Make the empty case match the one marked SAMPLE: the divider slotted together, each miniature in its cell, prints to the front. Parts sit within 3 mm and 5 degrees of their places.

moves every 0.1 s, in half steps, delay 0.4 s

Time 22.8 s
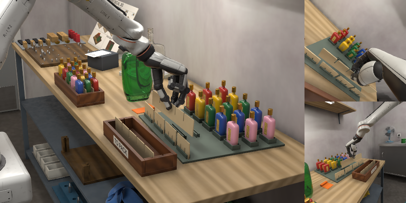C520 R511650655510598486591496540000t521558676i533576678m509576677r486560580l469559572e425535576

R458518466
R479514481
R490508490
hold
hold
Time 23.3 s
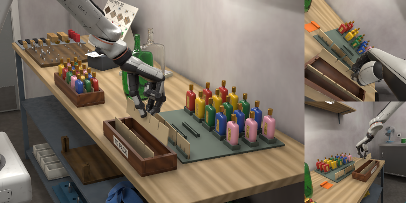C520 R492651638505598482590504543000t521558676i533576678m509576677r486560580l469559572e414523565

R500498497499500502500
hold
hold
R500498497
hold
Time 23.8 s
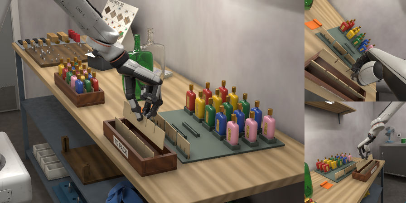C520 R490653637503598481590505543000t521558676i533576678m509576677r486560580l469559572e414523564

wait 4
R498506499499502502500
R498514499498504503500
R500514500
R501508498
R500502497500504500500
R500500497498506499500
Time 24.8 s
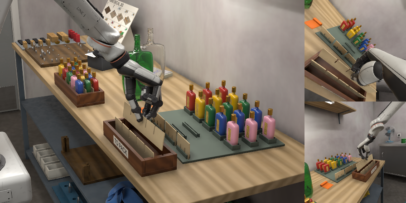C520 R490654637502598480591507542000t521558676i533576678m509576677r486560580l469559572e414523565

R501500498498504499500
R502502501500504500500
R500504500504500498500
R497506500507496498500
R497504500506494499500
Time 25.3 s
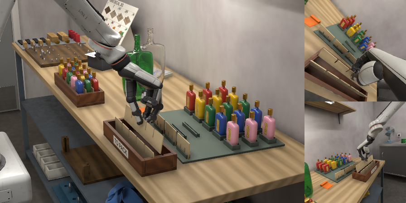C520 R490656637501598479592508538000t521558676i533576678m509576677r486560580l469559572e415525567

R500502500503494500500
R503500500503494500500
R503500500503496500500
R501500498504496495500
R495500496506498489500
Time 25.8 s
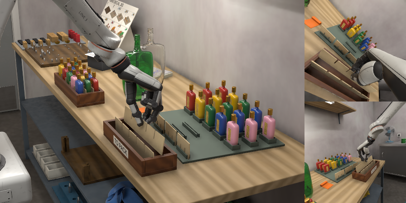C520 R490658638502598482591506540000t520558676i533575678m509576677r486560580l469559572e416525567

R489500492508500483500
R484502488510502480500
R486500489509502484500
hold
hold
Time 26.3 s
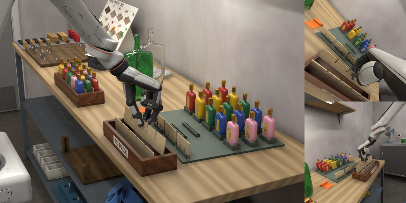C520 R490658638507599485590500543000t521558676i533575678m509576677r486560580l469559572e415524567

hold
hold
R500510497501500498500
R501522496
R498530496501500498500
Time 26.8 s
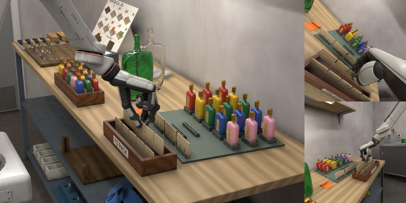C520 R489659637516598490590490542000t521558676i533575678m509576677r486560580l469560572e413523566

R500528497
R500522497
R500516497
R498508499
hold
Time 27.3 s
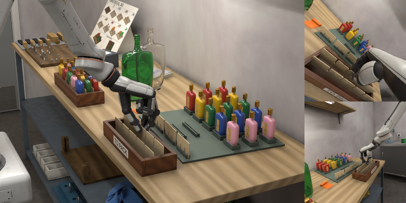C520 R489664637517598490590489542000t521558676i533575678m509576677r486560580l469560572e414525568

hold
R500500497t503520492i498490496m499492496r500501500
Rt501507498i500496499m500497499
Rt500499500i500501500m500501500r500499500
R500498497t500499500i500501500m500501500r500499500
R500496497t500498500i499502500m500502500
R500492497t500498500i499502500m500502500
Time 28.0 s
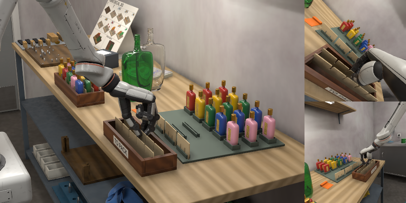C520 R489667637517598490590489542000t521558676i533575678m509576677r486560580l469560572e416527570

R500488497t500496500i499504500m500504500
R500484497t500497500i500503500m500502500
R500470497i501503500r500498503l500499502
R500454497t501499500m500501500r500498509l501497507
R500446497r500499507l501498505
R500446497r500499505l501498508
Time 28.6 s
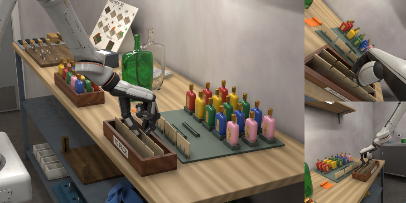C520 R489666637517598490590489542005t520553677i532579678m509580677r486559580l469559572e415526570

R498448499r500500503l501499506
R498452499r500500503
R500468497r500500503
R500488497r500500503l500500501
Rr500500503
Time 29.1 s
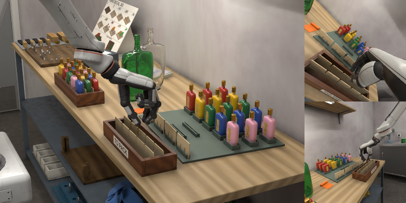C520 R489656637517598491590488542010t521551677i533582678m509582677r486558587l469557578e411521563

hold
hold
Rt500498501i500503501m500499500
Rt500484503i500520504m499489490
Rt500463504i498541504m499477466
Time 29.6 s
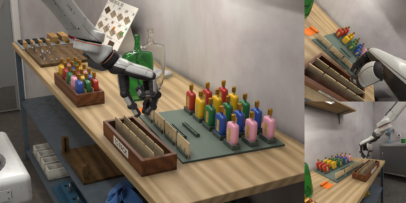C520 R489649637517598490590489542010t521551677i533582678m509582677r486557593l470556584e409519560

Rt500445500i494550500m500480443
Rt501454497i489545494m501493445
Rt500469495i492526494m501501467
Ri494512496
Rt500494498m500501495
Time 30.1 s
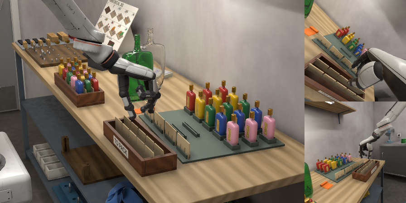C520 R489649637517598490590489542041t521526681i533613683m507563653r486557593l470556584e409519560

hold
hold
R502500514t500510502i500495502
R503502532t500516502i500489502
R503506542502502501500t500516501i500489501
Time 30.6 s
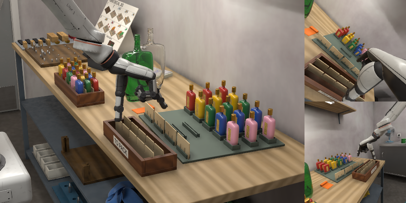C520 R489649637517598490590489542099t521485675i522648676m508561607r486557593l470556584e409519560

R503506545t500511500i500490500
R506506545504502501500t500509500i500489500
R504504544504502501500t500512500i500487500
R504504544504504501500t500511500i500488500
R503506545504504501500t500509500i500488500
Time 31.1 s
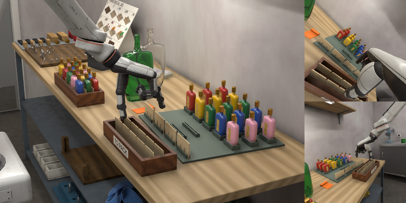C520 R489650644516598491591489541077t522501677i522636678m508562606r486557593l470556584e410522564

R504506544506502499500t500509500i500488500
R504506544507502500500t500508500i500488500
R504504544506502502500t500509500i500488500
R505506546504504501500t500509500i500488500
R505506546504504501500t500510500i500488500
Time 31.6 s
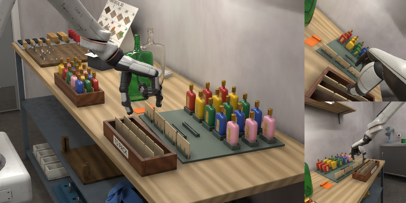C520 R491652657514599493592490538053t522516677i522618678m508562606r486557593l470556584e413527573

R504506544506502502500t500510500i500488500
R506502542507502500500t500511500i500488500
R504502544506502499500t500512500i500489500
R503504545504504501500t500512500i500494500
R505506546504504501500t500503499i500496499
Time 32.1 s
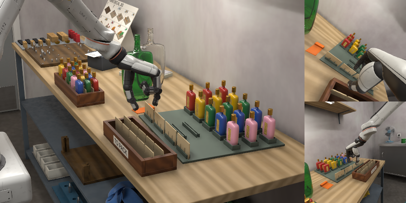C520 R492654670512599496593490535029t522530677i522599678m508562605r486557593l470556584e416534581

R506504545506502499500t500509497i501488497m500500497r500500498l501500498
R504504544506502499500t500501499i500498499m501500500r499500500l501500500
R504504544504502501500t500507499i500495499m500500498r500500499l500500499
R506506545504502501500t501510498i501493498m500500496r500500496l500500497
R504506544504502501500t501512497i502490497l501501496
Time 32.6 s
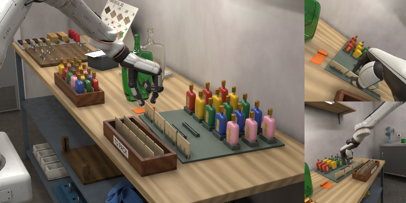C520 R493656683511599499594490532009t522544677i523586678m508562605r486557593l470556584e418542588

R504506538t499495502i499507502m500500503r500500502l500500502
R504504528504500498500m500500503r500500503l500500503
R502504514m500500503
R499502504503500500500m500500501r500500502l501500501
R500498500
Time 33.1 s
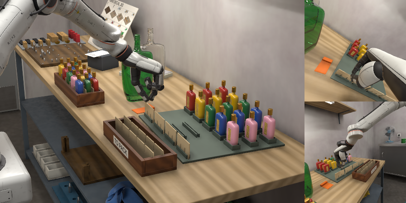C520 R494658696510600502595490529000t523556674i524575675m509562600r486557589l470556580e419551595

Rm500500501
hold
hold
hold
hold
R498514496t500506500i500495500
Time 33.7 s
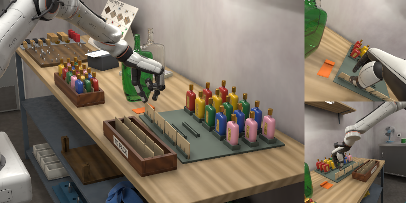C520 R495660699510599503595490529006t521547677i522585678m509562605r486557594l470556584e420555597

R498530496
R498536496t500506500i500495500
R498528496t500506500i501495500
R500516497t500505500i501495500
R500508497t500506500i501494500
Rt500502499i500498499
Rt501506497i501494497m500500498r500501498l500500499
